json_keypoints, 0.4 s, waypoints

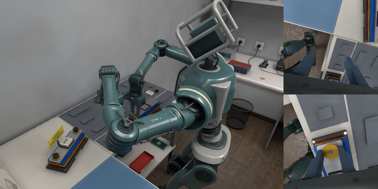R 385 3 81, 1 0 -100, 96 -29 1, 33. L 366 278 250, 0 0 -100, 98 -22 0, 63. Base. Camera -73 918 849, 35 -77 -54, -91 -42 2
{"right": {"points": [383.6, 3.0, 201.0, 359.4, 11.2, 80.8, 410.0, -4.2, 81.2]}, "left": {"points": [365.5, 278.0, 370.0, 406.3, 268.6, 250.1, 324.9, 286.7, 250.0]}, "base": [0.0, 0.0, 0.000]}

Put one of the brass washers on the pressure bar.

{"right": {"points": [383.6, 2.7, 196.7, 360.6, 10.6, 76.6, 408.9, -4.1, 76.9]}}
